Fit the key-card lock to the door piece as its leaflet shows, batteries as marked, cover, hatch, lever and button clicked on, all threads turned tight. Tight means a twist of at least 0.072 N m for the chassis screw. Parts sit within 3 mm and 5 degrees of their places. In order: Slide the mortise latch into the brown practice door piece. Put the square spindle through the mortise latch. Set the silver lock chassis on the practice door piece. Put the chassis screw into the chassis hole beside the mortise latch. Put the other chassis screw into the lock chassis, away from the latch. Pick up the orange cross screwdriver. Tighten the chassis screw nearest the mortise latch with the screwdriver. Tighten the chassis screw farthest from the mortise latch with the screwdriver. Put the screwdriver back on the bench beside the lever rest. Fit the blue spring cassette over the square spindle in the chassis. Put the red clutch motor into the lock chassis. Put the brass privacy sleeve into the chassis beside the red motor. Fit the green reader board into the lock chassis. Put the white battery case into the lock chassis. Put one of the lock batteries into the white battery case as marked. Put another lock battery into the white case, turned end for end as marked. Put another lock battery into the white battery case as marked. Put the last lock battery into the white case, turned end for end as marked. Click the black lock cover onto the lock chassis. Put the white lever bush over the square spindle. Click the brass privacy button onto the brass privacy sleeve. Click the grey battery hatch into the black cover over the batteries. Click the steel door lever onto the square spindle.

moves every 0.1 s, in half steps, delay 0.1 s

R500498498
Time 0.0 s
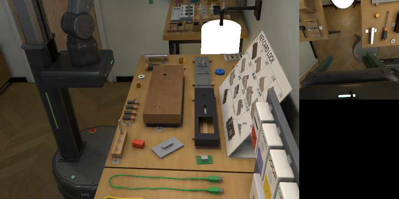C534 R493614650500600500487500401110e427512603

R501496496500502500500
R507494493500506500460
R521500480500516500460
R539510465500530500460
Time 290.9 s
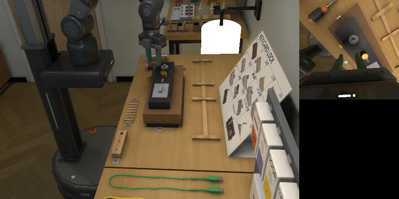C534 R490648536500600499576500434038e445515567

R483524627502550500500
R484530624502548500500
R484534622502548500500
R484540622502548500500
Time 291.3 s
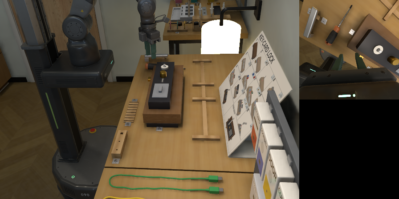C534 R487653562500600500547500412038e444514579

R484542622502548500500
R486542622502548500500
R487540616502546500500
R486538608502542500500
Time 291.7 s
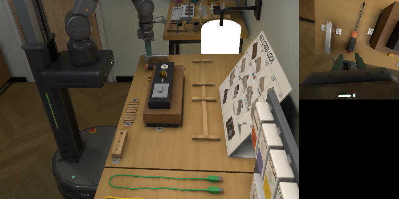C534 R484662588500600499514499401038e450517594

R488530587502534500500
R492520560502522500500
R497512533502512500500
hold
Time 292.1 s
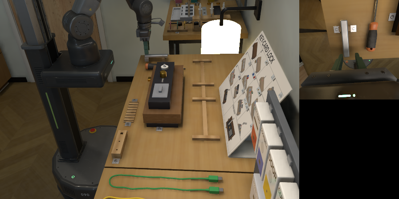C534 R481668606500600499489499401038e452521608

hold
hold
R500500500500500500500
hold
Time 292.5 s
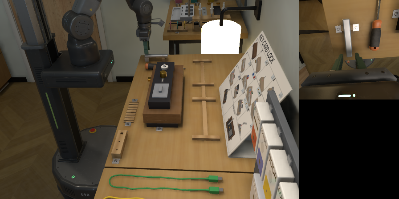C534 R481669608500600500487500401038e453522609

hold
R498508498
R496522499
R498536500500502500500
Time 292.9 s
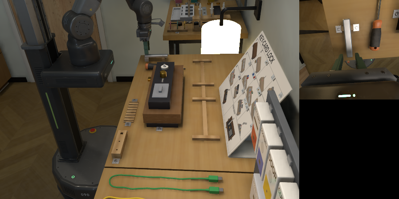C534 R482669608500600500487500401038e453523610

R498542500
R498534498
R498522498
hold
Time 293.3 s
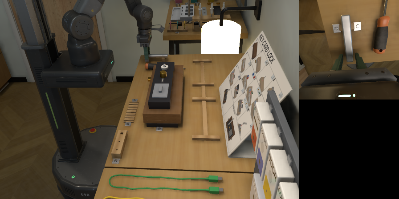C534 R481677608500600500486500401038e461529615

R500502498
hold
R500500498500500500474
hold
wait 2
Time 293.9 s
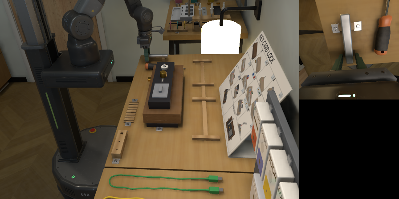C534 R481679608500600500486500401038e462530616

hold
hold
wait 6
R497500496
hold
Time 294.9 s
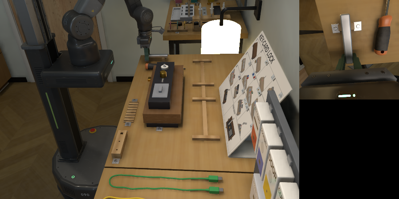C534 R481679608500600500486500401022e462530616

hold
hold
R500494498
R499486496
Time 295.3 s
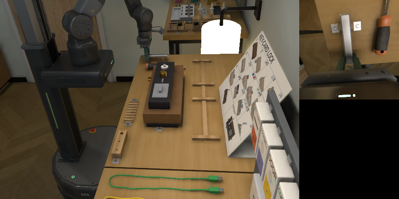C534 R481679608500600500486500401022e462530615

R503472483
R509460466
R518450438
R525444417
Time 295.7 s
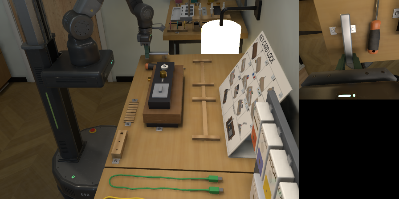C534 R482674605500600500486500401022e459526610

R530442400
R533444391
R534444387
R536444387
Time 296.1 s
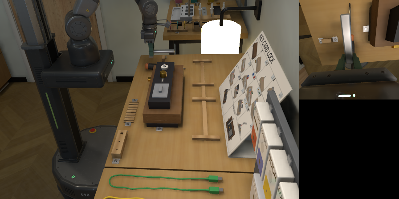C534 R489661582500600500486500401022e453518592

R535446385
R535450385
R534456385
R534464389
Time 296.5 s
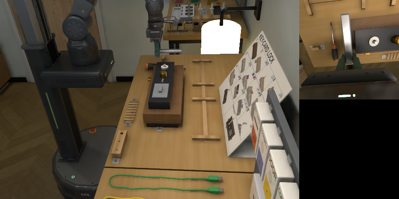C534 R496650558500600500486500401022e447515579

R529480406
R522494427
R513504455
R507508479
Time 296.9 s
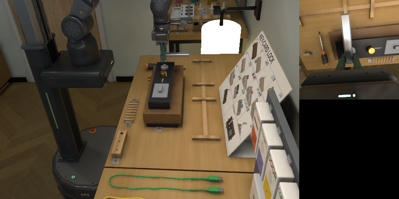C534 R501646541500600500486500401022e450517570

hold
hold
hold
hold
hold
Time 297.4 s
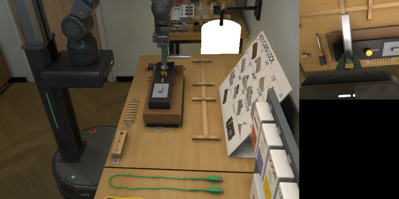C534 R502648538500600500486500401022e452518568

hold
R498498502
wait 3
R498500500
R496502503
R496504503500498498500
R498506502
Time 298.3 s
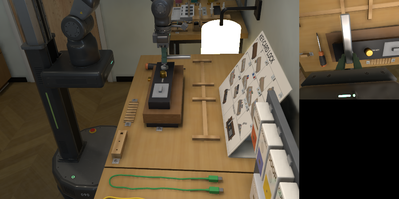C534 R502648538500600500486500401022e452518568

R498508500
R498508500
R498508500
R498508500
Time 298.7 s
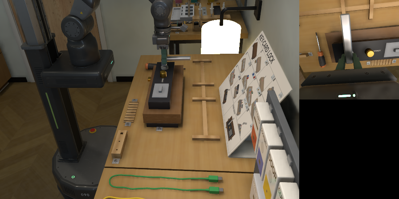C534 R502650538500600500487500401022e453518568

R498508500
R498508500
hold
R498498500
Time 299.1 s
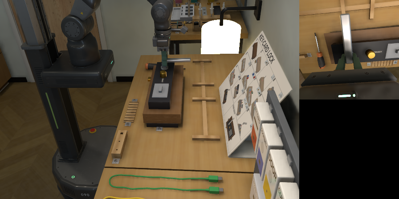C534 R502652538501600500487500401022e455519567

hold
hold
hold
hold
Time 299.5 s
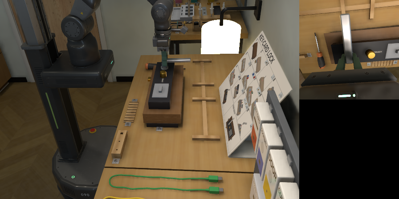C534 R502652538500600500487500401022e455519567

hold
hold
hold
R496502501
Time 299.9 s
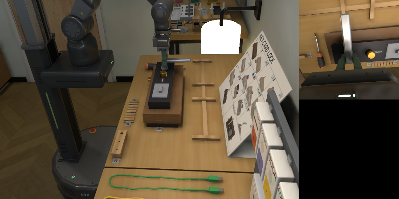C534 R502652538500600500487500401022e455519567

R496508501
R496512501
R496516501
R496518503
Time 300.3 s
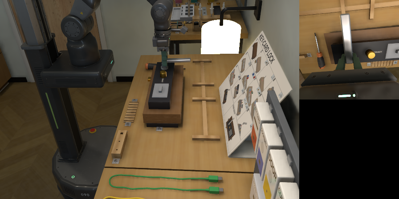C534 R502652538501600500487500401022e455519567

R496520501
hold
hold
R496514501
R496508501
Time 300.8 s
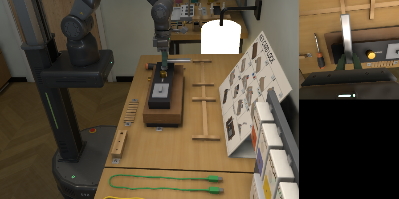C534 R502653538501600500487500401022e455520567

R496504501
R496502501
R496500501
hold
hold
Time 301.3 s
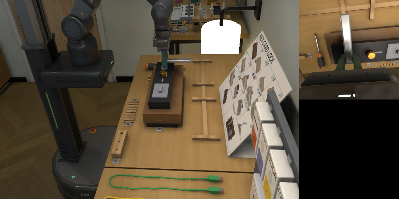C534 R502653538501600500487500401022e455520567

R496500501500500500510
R496500501500500500508
hold
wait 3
R498494502
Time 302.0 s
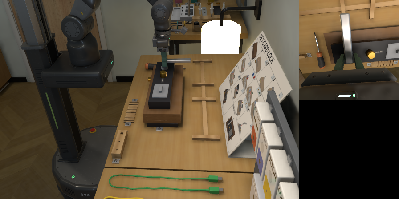C534 R502653538501600500487500401030e455520567

R498486502
R498476500
R498468500
R498470500
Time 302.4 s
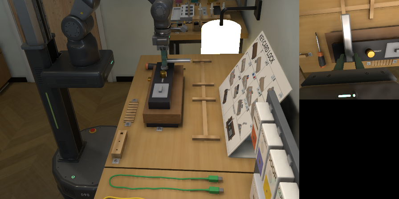C534 R502651538501600500487500401030e453518568

R498476500
R495474497
R493462493
R488446488500500500540
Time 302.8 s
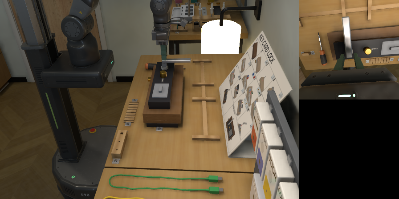C534 R502644538501600500487500401030e448516569

R481436483500500500540
R478434479500500500540
R480440479500500500540
R483452483500500502540
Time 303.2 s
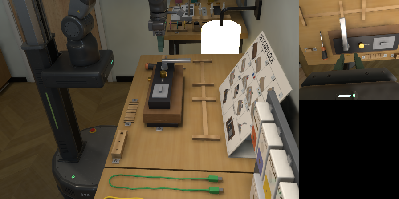C534 R499632534501600500487500401040e438512570

R488468488
R493482495
hold
R498498500
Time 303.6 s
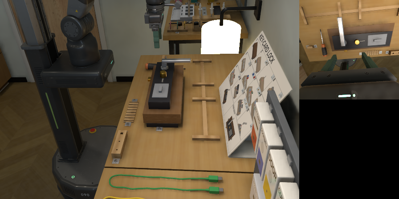C534 R496624532500600500487500401080e433511571

hold
hold
hold
hold
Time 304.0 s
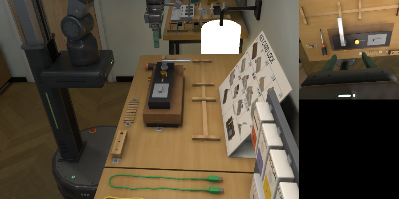C534 R496624532500600500487500401080e432511571

hold
hold
hold
hold
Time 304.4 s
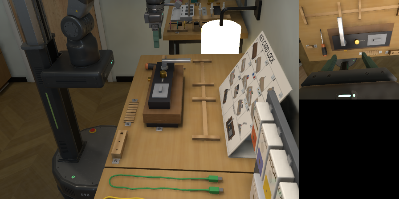C534 R496624532500600500487500401080e432511571

done
